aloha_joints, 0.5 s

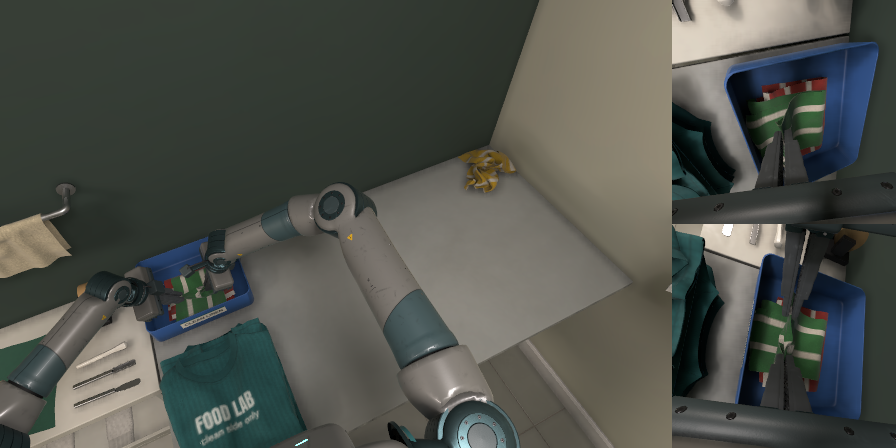R joints 96 6 -125 75 -83 34 -22, 736 77 106, 28 33 -90, 96 0 29, 3. L joints 69 38 -77 86 -105 64 -47, 737 168 105, 27 -33 -90, 96 -1 29, 4. Torso joints 785. Base. Camera 54 -48 1119, 56 -23 -79, -42 -91 -4
[1.202, 0.657, -1.338, 1.502, -1.829, 1.109, -0.823, 0.03, 1.683, 0.097, -2.187, 1.316, -1.457, 0.597, -0.388, 0.02, 0.785, 0.000, 0.000, 0.000]

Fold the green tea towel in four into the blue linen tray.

[1.276, 0.636, -1.308, 1.460, -1.813, 1.141, -0.853, 0.00, 1.737, 0.104, -2.139, 1.272, -1.426, 0.648, -0.449, 0.00, 0.785, 0.000, 0.000, 0.000]
